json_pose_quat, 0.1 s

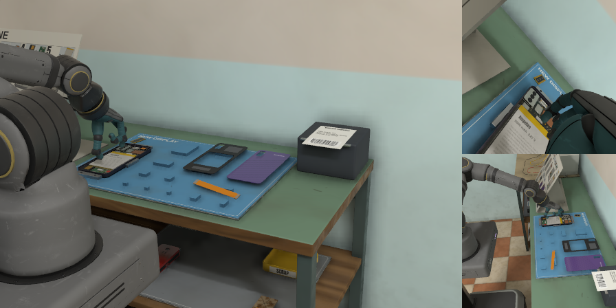R 479 231 853, 0 -1 -100, 100 -1 0, 40, tips 13 3 98, 12 74 97, 5 37 62. Base. Camera -392 -516 1278, 82 44 -36, 46 -89 -3
{"arm": {"position": [0.479, 0.231, 0.853], "rotation": [0.001, 0.710, 0.704, -0.003], "gripper": 0.040, "thumb": [0.013, 0.003, 0.098], "index": [0.012, 0.074, 0.097], "middle": [0.005, 0.037, 0.062]}, "base": [0.000, 0.000, 0.000]}

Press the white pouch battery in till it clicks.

{"arm": {"gripper": 0.039, "thumb": [0.012, 0.004, 0.097], "index": [0.012, 0.075, 0.098]}}
